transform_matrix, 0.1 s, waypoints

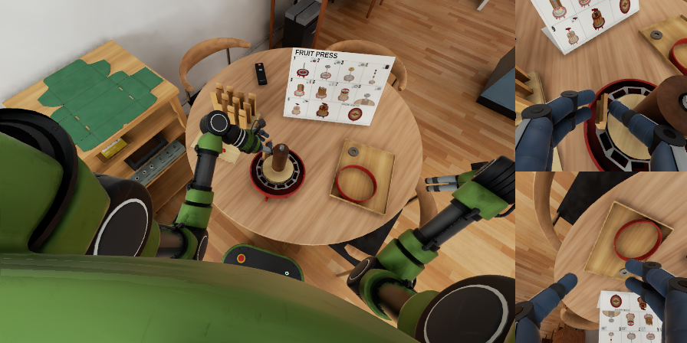R 491 -440 1000, 30 12 -95, -38 93 0, 55, tips 0 -36 145, 12 36 147, -12 35 147. L 534 115 924, 61 -36 -71, -58 -81 -8, 17, tips 0 17 144, 12 -15 146, -12 -18 147. Base. Camera 91 17 1619, 41 12 -90, 29 -96 0
right matrix: -0.876 -0.377 0.300 0.491 -0.356 0.926 0.123 -0.440 -0.324 0.002 -0.946 1.000; gripper: 0.055; thumb: 0.000 -0.036 0.145; index: 0.012 0.036 0.147; middle: -0.012 0.035 0.147
left matrix: 0.546 -0.579 0.605 0.534 -0.458 -0.812 -0.363 0.115 0.701 -0.079 -0.709 0.924; gripper: 0.017; thumb: 0.000 0.017 0.144; index: 0.012 -0.015 0.146; middle: -0.012 -0.018 0.147
base: 0.000 0.000 0.000

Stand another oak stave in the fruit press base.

right matrix: -0.875 -0.382 0.299 0.491 -0.361 0.924 0.125 -0.440 -0.324 0.002 -0.946 1.000; gripper: 0.056; thumb: 0.000 -0.037 0.145; index: 0.012 0.036 0.146; middle: -0.012 0.036 0.146
left matrix: 0.515 -0.501 0.696 0.542 -0.338 -0.864 -0.372 0.123 0.788 -0.044 -0.614 0.959; gripper: 0.019; thumb: 0.000 0.018 0.145; index: 0.012 -0.018 0.147
base: 0.000 0.001 0.001
